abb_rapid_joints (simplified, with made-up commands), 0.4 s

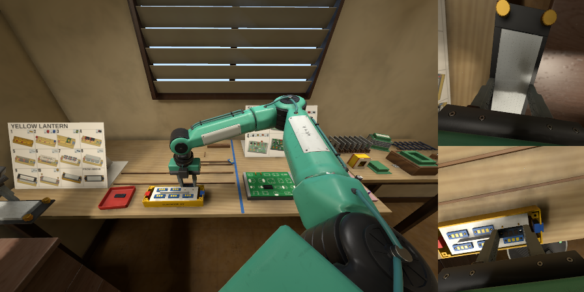R joints 104 46 -109 113 95 -78 102, 531 -203 77, 1 0 -100, -59 -81 0, 43. L joints 90 36 -83 62 -93 96 80, 750 327 127, 0 -1 -100, -81 59 -1, 57. Torso joints 508. Base. Camera 127 -54 547, 66 -50 -56, -61 -80 0
T_ROB_R: MoveAbsJ [104.2,45.7,-109.2,113.3,95.1,-77.8,101.8], v10, fine, tool0;
T_ROB_R: g_MoveTo 43.1;
T_ROB_L: MoveAbsJ [90.0,36.2,-83.0,62.2,-93.2,95.6,79.8], v10, fine, tool0;
T_ROB_L: g_MoveTo 57.4;
Set_torso [507.8];
Set_base [0.0,0.0,0.0];

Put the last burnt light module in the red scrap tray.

T_ROB_R: MoveAbsJ [104.7,45.8,-108.5,113.3,95.9,-78.7,101.7], v30, fine, tool0;
T_ROB_R: g_MoveTo 39.2;
T_ROB_L: MoveAbsJ [89.9,36.2,-83.0,62.2,-93.2,95.6,79.8], v10, fine, tool0;
T_ROB_L: g_MoveTo 52.4;
Set_torso [509.2];
